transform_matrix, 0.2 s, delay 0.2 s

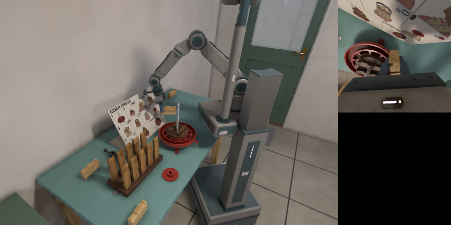R 210 465 169, -4 -20 -98, 98 -22 1, 26. Base. Camera -982 698 894, 83 -20 -53, -22 -97 1
matrix: 0.218 0.975 -0.038 0.210 0.955 -0.221 -0.200 0.465 -0.204 0.008 -0.979 0.169; gripper: 0.026
base: 0.000 0.000 0.000

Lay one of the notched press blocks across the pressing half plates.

matrix: 0.568 0.816 -0.110 0.119 0.798 -0.578 -0.173 0.506 -0.205 0.010 -0.979 0.186; gripper: 0.000
